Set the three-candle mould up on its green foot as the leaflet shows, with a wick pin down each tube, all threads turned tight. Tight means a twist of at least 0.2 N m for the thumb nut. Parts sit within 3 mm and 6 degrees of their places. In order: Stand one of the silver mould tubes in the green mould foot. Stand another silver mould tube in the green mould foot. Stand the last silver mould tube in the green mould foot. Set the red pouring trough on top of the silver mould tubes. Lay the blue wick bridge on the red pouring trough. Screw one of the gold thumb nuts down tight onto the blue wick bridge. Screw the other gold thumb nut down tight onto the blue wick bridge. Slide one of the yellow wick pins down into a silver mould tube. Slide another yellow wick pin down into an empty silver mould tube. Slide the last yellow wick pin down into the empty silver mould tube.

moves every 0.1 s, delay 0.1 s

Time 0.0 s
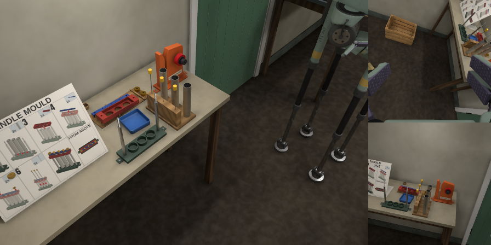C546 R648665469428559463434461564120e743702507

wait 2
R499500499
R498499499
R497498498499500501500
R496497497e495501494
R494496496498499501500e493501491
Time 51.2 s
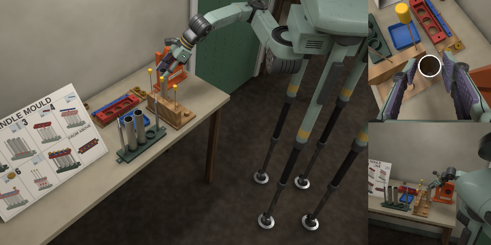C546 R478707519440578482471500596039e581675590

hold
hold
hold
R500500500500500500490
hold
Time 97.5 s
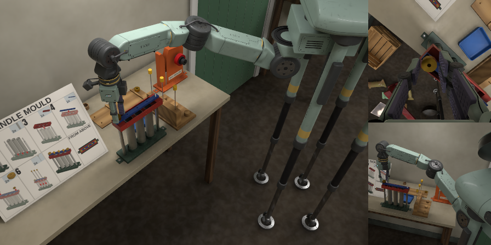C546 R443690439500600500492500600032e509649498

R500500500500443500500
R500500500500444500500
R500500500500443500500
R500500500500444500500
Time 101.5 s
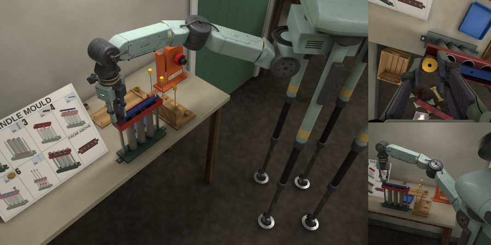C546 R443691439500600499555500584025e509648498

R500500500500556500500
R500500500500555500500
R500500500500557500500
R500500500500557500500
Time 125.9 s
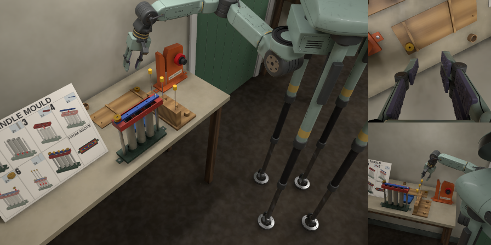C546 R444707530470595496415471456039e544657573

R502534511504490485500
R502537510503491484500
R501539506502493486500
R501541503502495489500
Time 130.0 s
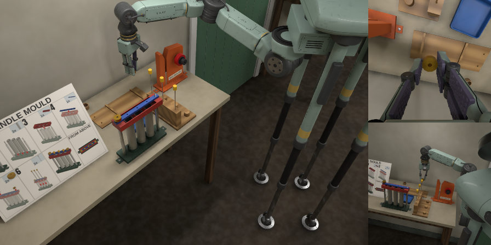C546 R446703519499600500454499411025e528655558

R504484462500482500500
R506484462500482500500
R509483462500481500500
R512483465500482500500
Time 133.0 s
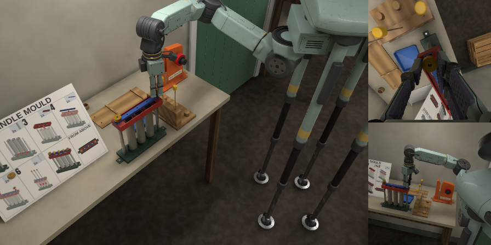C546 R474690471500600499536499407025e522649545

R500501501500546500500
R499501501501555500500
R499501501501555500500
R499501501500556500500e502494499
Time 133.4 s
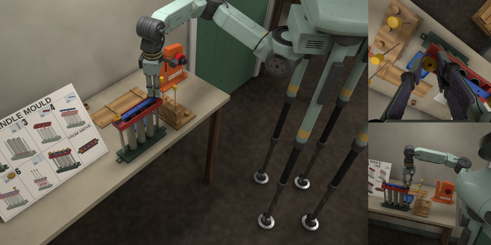C546 R474690471500600499475499403025e523645545

R499501501500556500500
R499501501500557500500e500500500
R499501502501558500500e499502500
R499501502500557499500
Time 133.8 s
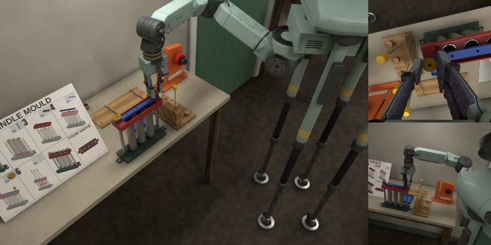C546 R474690471500600499412499453025e524642545

R499501502500556500500e500501500
R500501502501557500500
R500501502501558499500e499503500
R500501502500556499500
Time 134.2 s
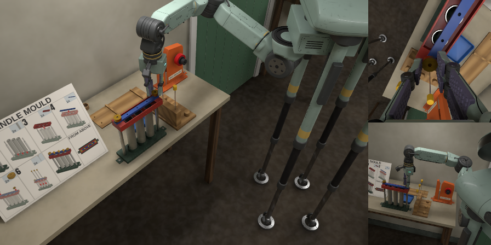C546 R473690471500600499405500532025e524642545

R500501502500556499500e499502501
R500501502501556499500e499502500
R500501502501557499500e500499500
R501501502501557499500e500501500
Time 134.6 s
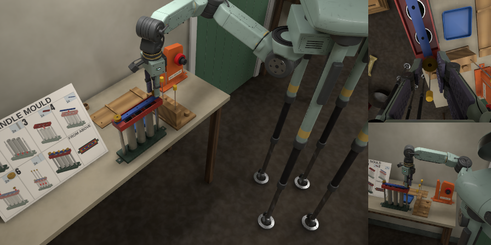C546 R473690471500600499459501591025e524643545

R501501502500556500500
R501501502500557499500e499502500
R501501502500557499500e499501500
R501501502500556499500e499502500
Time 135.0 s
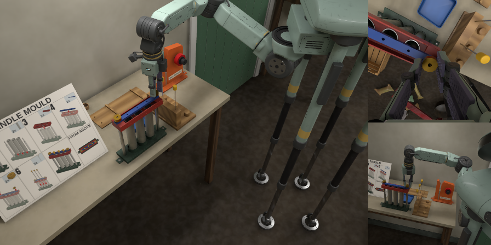C546 R473690471500600499539501592025e524642545

R501501501501556499500e499501500
R501501501501557499500e500498499
R501501501500556499500e500500500
R501501501500556499500e502498500
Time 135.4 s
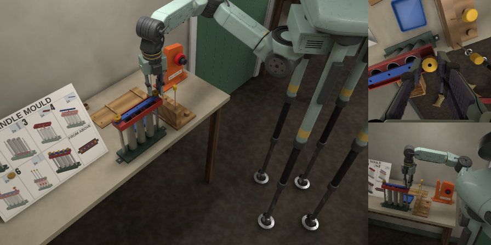C546 R473690471500600500594501534025e524642545

R501501501500553499500
R500501501500535500500
hold
R500501501501502500500
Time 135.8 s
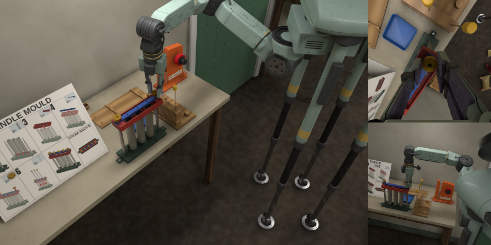C546 R473690471500600499597500474025e526640545

hold
hold
R499501500500497500510
R499500499500491500508
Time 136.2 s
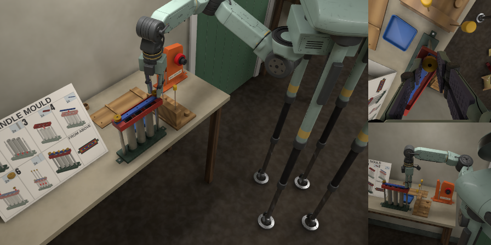C546 R473690471500600500597500474025e526639545

R499500499500473500500
R500500499500455500500
R500500500500447500500
R500500500500445501500e492518501
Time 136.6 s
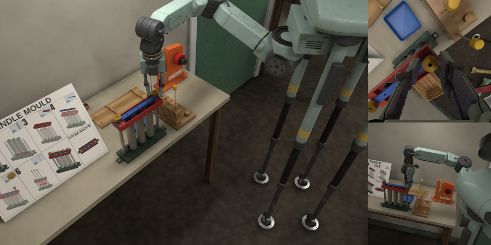C546 R473690471500600500598500521033e524643545

R500500499500445501500
R500501499500444500500
R500500500501443500500
R500500500500444500500
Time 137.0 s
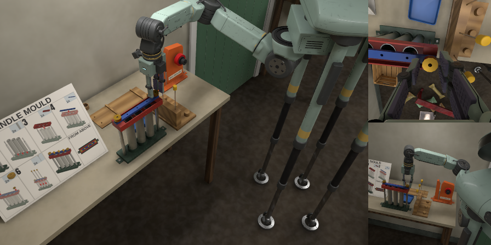C546 R473691471500600500552500586033e521650545

R500500500500444500500e500500500
R500500500500444501500
R500499500500444501500e501497500
R500501500500445500500e501497500
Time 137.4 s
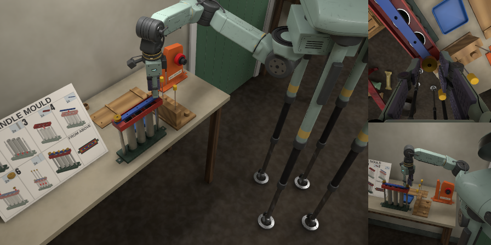C546 R473690471500600500472500596033e520651545

R500500500500445500500
R500500500500444500500e499501500
R500500500500443500500e501497500
R500500500500445500500
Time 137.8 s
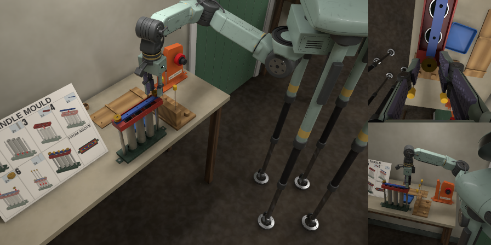C546 R473690471500600500411500545033e520652545

R500500500500444500500e500501500
R499500500500445501500e501497500
R500500501500443501500
R501501500500444500500e501499501
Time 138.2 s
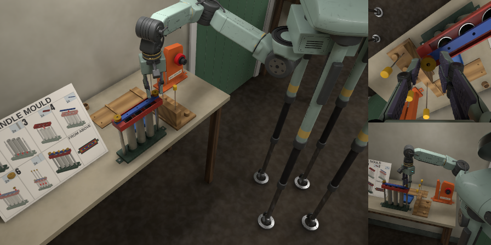C546 R473690471499600500406499465033e520651545

R500501500500445500500
R500499500501445500500e498503499
R500500500500444500500e501497500
R499500500500444500500
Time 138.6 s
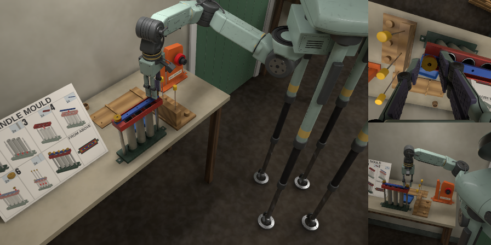C546 R473691471500600500462500408033e520652545

R500500500500445501500e498506500
R500500500500444500500e501498500
R500500500500445500500e502495500
R500499500500449501485
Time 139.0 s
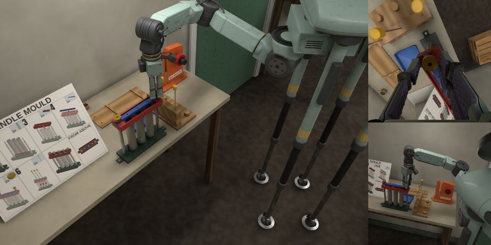C546 R473691471500600500541500409033e520652545

R500500500500470500500
R500500500500495500500
R500500500500524500500
R500500500500546500500
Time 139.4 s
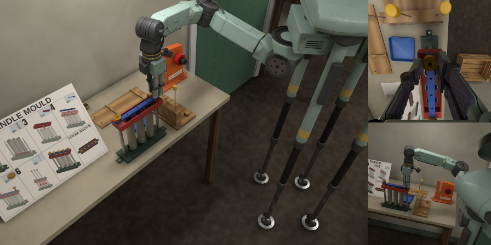C546 R473690471500600499566500425025e520653545

R500500500500555500500
R500500500500555500500
R500500500500556500490
R499500499500556500500
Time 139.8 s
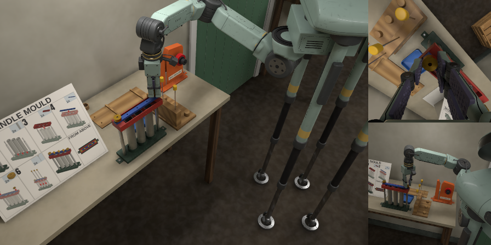C546 R473691471500600500493500400025e522648545

R499500499500555500500
R499500499500557500500e502493498
R499500499500556500500
R499500499500556500500e500499500
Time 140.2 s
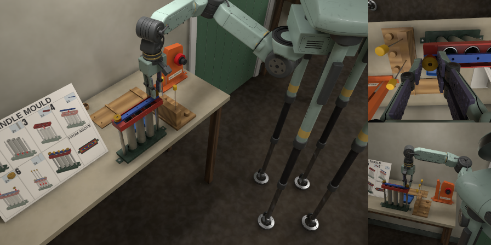C546 R473691471500600500422500438025e524643545

R499500499500556500500e499502500
R498500499500556500500e498505501
R498500499500556501500e500502501
R498500500500556501500e501499500
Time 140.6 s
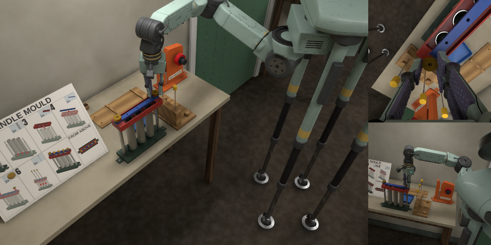C546 R474691471501600500401501515025e524643545

R498500500500556501500e500502501
R498500500500557501500
R498500500500557500500e499502500
R498500500500556500500
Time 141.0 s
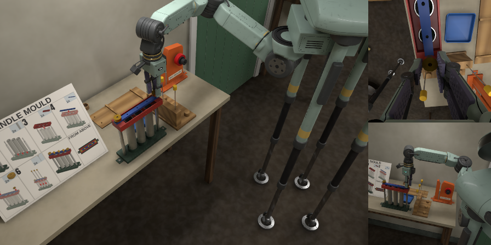C546 R474691471500600500444500583025e524642545

R498500500500556500500e499503501
R498500501500557501500e499502501
R498500501500556501500e501499501
R499500501500557500500e500500500
